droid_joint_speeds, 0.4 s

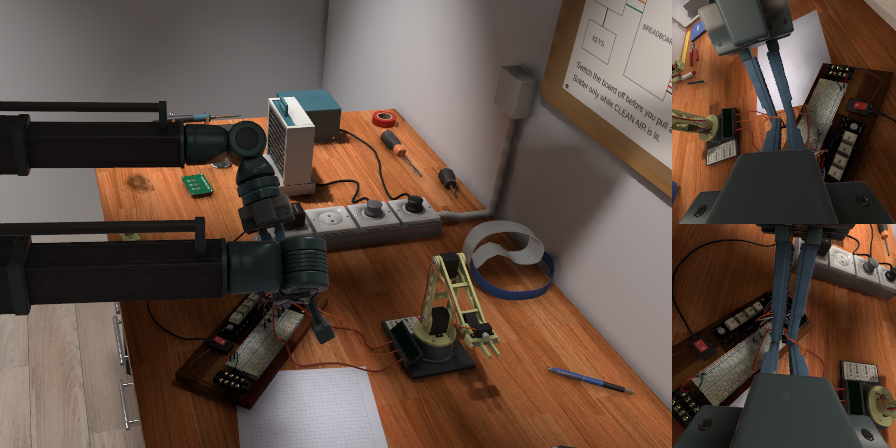R joints 9 207 212 41 -86 -106, 903 -149 847, 18 63 -75, 97 0 23, 13. L joints -9 213 213 45 -76 -104, 898 -130 862, 13 -71 -69, -93 16 -34, 7. Torso joints 539. Camera 585 -1073 1619, 32 78 -54, 94 -32 9

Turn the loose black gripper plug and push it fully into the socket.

[0.11, -0.021, -0.021, 0.05, 0.02, 0.23, 0.84, -0.02, -0.011, -0.011, -0.07, 0.11, 0.29, 1.00, 0.000]
